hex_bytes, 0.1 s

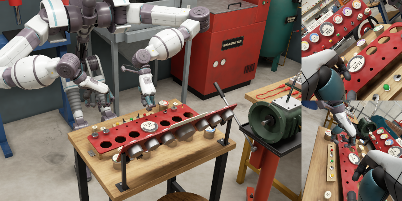R -215 825 1305, 0 100 0, 100 0 5, 15, tips 24 33 133, 26 83 136, 9 54 93. L 5 898 1424, 5 100 -7, -38 9 92, 16, tips 24 -33 134, 26 -83 135, 9 -55 93. Base. Camera 1806, 1 51 86, 100 -3 0

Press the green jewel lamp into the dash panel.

800800800800800800DF28008008008008008008008008008947F882081282E9A9DD9800800800800800800800800800800800800
